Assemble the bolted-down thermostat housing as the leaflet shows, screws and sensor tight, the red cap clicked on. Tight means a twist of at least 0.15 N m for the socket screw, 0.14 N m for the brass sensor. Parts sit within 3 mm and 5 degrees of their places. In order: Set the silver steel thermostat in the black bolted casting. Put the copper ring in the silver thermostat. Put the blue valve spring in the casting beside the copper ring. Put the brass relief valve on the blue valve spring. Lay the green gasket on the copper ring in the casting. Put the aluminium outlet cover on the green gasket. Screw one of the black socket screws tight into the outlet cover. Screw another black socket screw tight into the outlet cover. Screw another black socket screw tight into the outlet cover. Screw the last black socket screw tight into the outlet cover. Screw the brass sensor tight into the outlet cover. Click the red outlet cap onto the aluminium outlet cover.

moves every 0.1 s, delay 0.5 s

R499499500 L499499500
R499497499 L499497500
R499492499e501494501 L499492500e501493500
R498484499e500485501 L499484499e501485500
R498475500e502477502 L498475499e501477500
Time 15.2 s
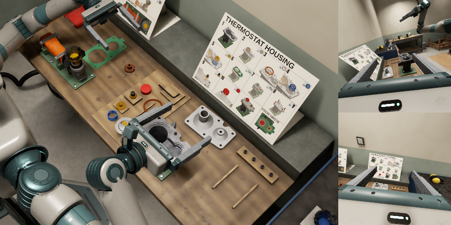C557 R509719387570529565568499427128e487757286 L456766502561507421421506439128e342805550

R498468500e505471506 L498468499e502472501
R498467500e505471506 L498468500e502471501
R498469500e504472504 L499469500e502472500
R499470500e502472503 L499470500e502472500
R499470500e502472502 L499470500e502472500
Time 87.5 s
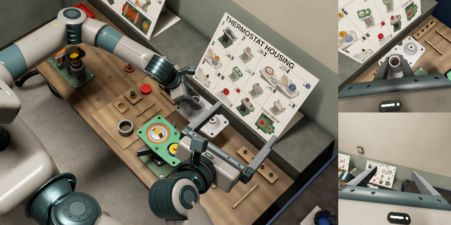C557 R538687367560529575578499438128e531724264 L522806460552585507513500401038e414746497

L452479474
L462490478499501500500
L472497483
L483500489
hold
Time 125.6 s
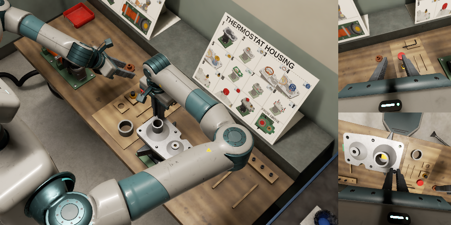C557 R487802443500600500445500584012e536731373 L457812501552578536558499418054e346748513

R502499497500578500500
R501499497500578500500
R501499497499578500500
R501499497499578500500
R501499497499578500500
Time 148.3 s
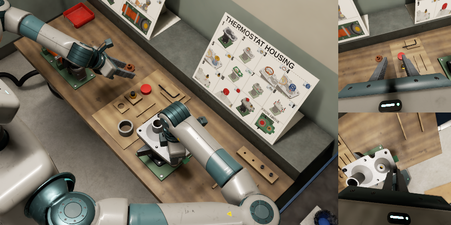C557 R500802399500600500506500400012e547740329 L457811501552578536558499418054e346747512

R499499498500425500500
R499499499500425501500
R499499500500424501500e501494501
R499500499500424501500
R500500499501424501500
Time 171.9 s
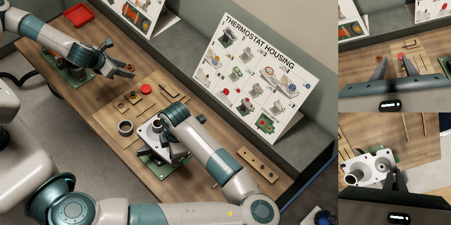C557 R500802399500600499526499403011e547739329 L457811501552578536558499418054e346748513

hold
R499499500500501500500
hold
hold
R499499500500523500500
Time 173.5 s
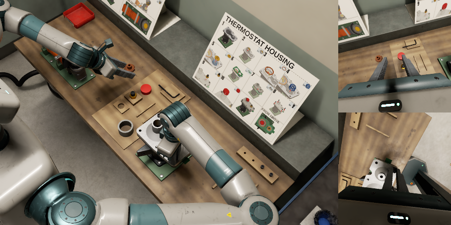C557 R500802399500600499448499415012e547741329 L457811501552578536558499418054e346747512

hold
R503496500
R510489501
R525486504500498500500
R543489508500495500500
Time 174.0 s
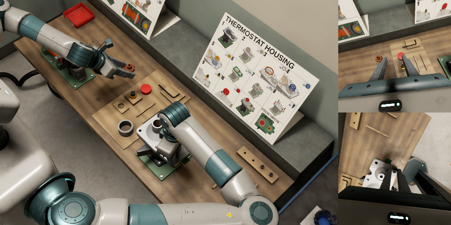C557 R500802399500600500448500415018e547741329 L457811501552578536558499418054e346747513

R556497510500490500500e503490481
R564506510500486500500
R566512510501483500503
R566517509501481499500
R565521509501480499500
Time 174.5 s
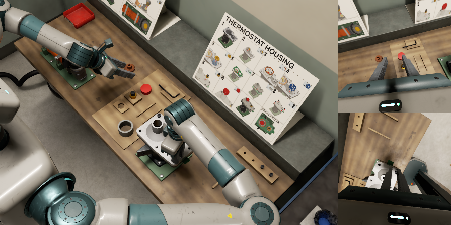C557 R505799400500600500448500414018e547740328 L457811501552578536558499418054e346747513

R565524509501479499500
R564526509501478499500
R563528508501478499500
R562530508501478499503
R561532508501478499500
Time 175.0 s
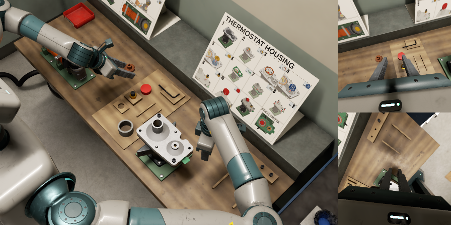C557 R532803404499600499469499405021e547738321 L457811501552578536558499418054e346747513

R559534508501479499500
R558536507501480498500
R553536507501484498500
R547534505501488498500
R536530504
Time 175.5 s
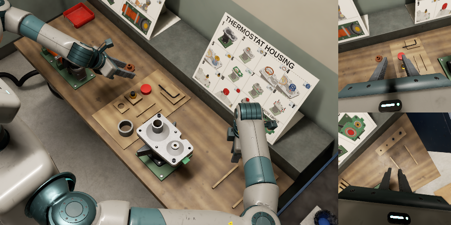C557 R555813407499600500495500400024e547741322 L457811501552578536558499418054e346747513

R525524503
R515517501
R507509501500499499500
hold
hold
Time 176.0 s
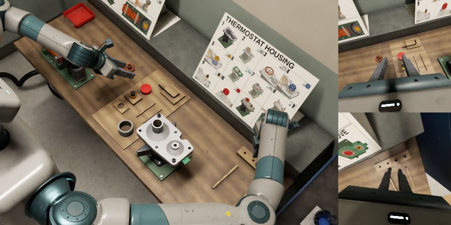C557 R577827410499600500518500402024e546746330 L457812501552578536558499418054e346747512

hold
hold
hold
hold
R500507499
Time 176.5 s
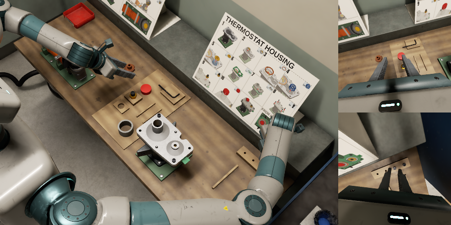C557 R582832411500600500520500402024e545749335 L457811501552578536558499418054e346747512

R500515499
R500519499
R500517500
R499513500
R499511500
R499507499
hold
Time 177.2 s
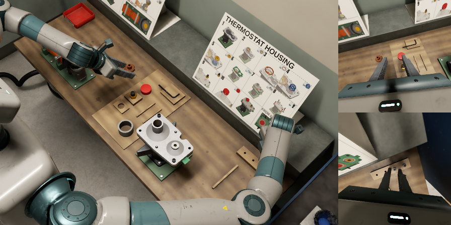C557 R582835411500600500521500402024e544750335 L457811501552578536558499418054e346747513

hold
hold
R499499499500500500476
hold
hold
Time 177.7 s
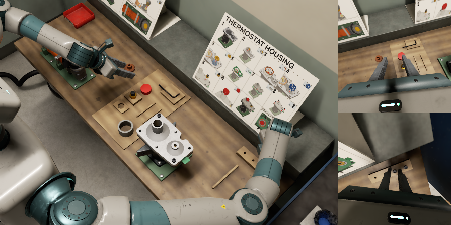C557 R582841411500600500520500402024e543753337 L457811501552578536558499418054e346747512

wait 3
R499485499500498500500
R498471500500494500500
R493452500501480500500e508474492
R486440501500465500500
R476434503500452500500
R468434504500444500500
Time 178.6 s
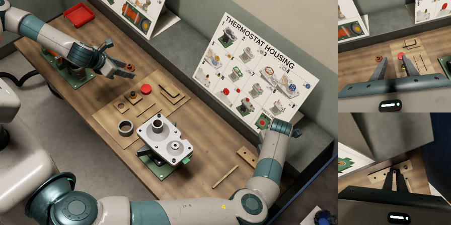C557 R582841411500600500520500402012e543753337 L457811501552578536558499418054e346747512

R460439505500441501500
R456444505500439501500
R453449506499439501500
R451453506499439501500
R450456506499439500500
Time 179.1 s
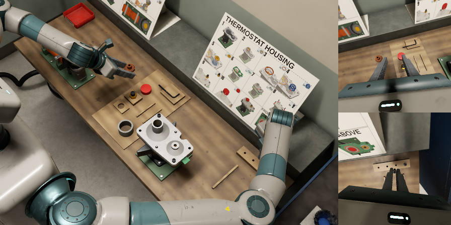C557 R579824411501600500549500413012e546744333 L457811501552578536558499418054e346747512

R449459507500439501500
R448461507500438501500
R449463507500438501500e500481512
R448466507500439501500
R448467506499439500500
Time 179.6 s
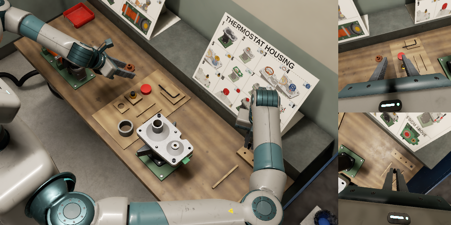C557 R561801414501600500599499484012e548732329 L457811501552578536558499418054e346747512

R447469507499439500500
R446470507499439500500
R445473506500439501500
R445474506500439501500
R444476506500439501500
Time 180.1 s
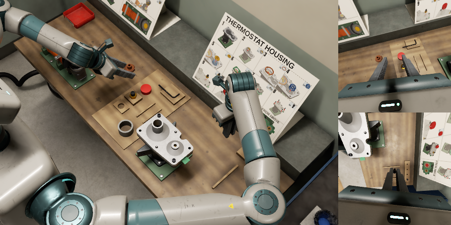C557 R541786417501600501577499563012e548725333 L457812501552578536558499418054e346748513

R443478507500439501500e493489531
R441481506499439500500e491490536
R440483507500439500500e489490538
R437489507500439500500
R436495507500439501500
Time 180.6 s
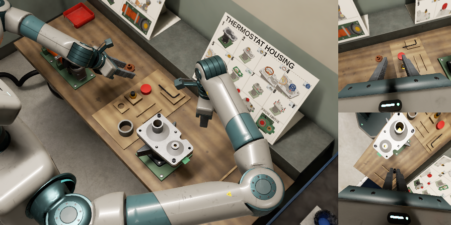C557 R522776421501600500513499599012e547721340 L457811501552578536558499418054e346748513

R436505506500440501500
R438517506500440501500
R445533505500440500500
R455547504500440500500e484534533
R468554502500445500500e488537521
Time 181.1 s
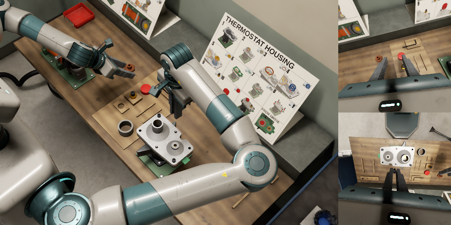C557 R499769424501600501434500576012e544717353 L457812501552578536558499418054e346747512

R480554500500452501500
R489545499500464501500
R495535498501474501500
R498520498501485500500
R499509499
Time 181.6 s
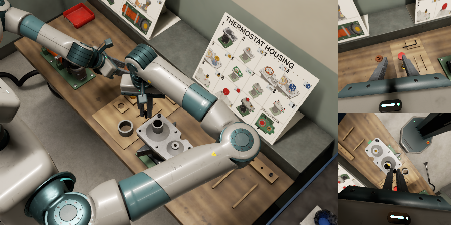C557 R476777428501600500400501502012e537723371 L457812501552578536558499418054e346748513

hold
hold
hold
hold
hold
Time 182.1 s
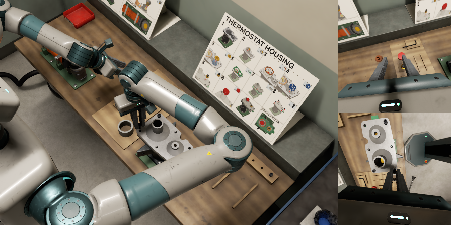C557 R471794428500600500411500454012e535735373 L457812501552578536558499418054e346747512

hold
hold
R501499498
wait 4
R500501498500495500500
R501502498500491500500
R501505498500489500500
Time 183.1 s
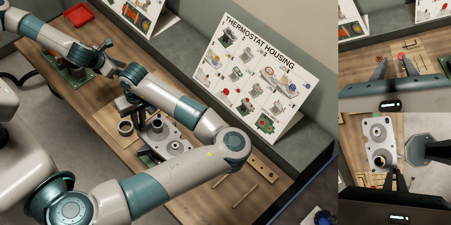C557 R471795428500600500412500452012e535735373 L457812501552578536558499418054e346747512

R501507498500490501500
R500510498500493501500
R500512499
R500512499
R500512499
R500508498
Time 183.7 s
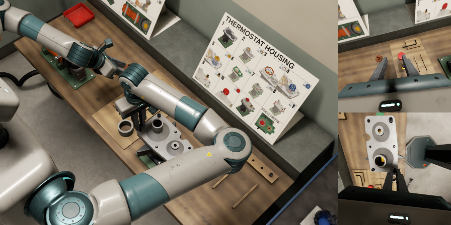C557 R471796428500600500417500444012e535736373 L457812501552578536558499418054e346747512

hold
hold
hold
R500500498500523499500
R500500498500546499500
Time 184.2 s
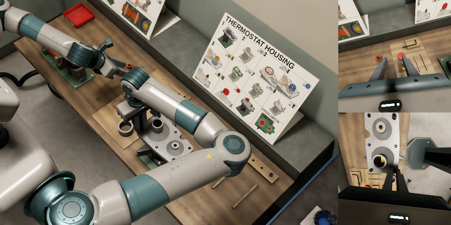C557 R471801428499600500419499441012e535739372 L457812501552578536558499418054e346747512

R500500498500565499500
R500500498499572500500
R500500498499575500500
R500500498499576500500
R500500498499576500500
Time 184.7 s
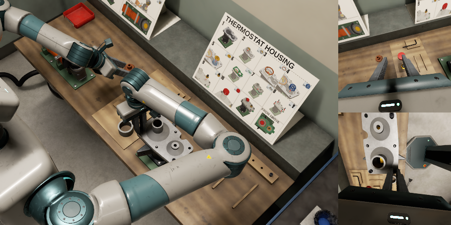C557 R471801428500600500410500457012e535740372 L457812501552578536558499418054e346747512

R500500498499576500500
R500500498499576500500
R501500498499576499500
R501500498499576499500
R501500498499577499500
